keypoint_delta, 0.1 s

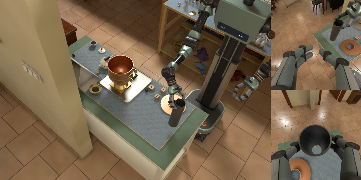R 344 1369 925, 36 68 -63, -82 -10 -57, 65, tips 0 -43 145, 12 39 147, -12 39 146. L 658 1194 878, -66 65 -38, -29 24 93, 15, tips 0 17 146, 12 -16 147, -12 -15 147. Base. Camera 1664, 3 80 61, 100 -4 0

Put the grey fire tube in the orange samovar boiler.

R495491495486498488510499506t500527495i500479496m500477496 L500500500t500500500i500500500m500500500 B500500500
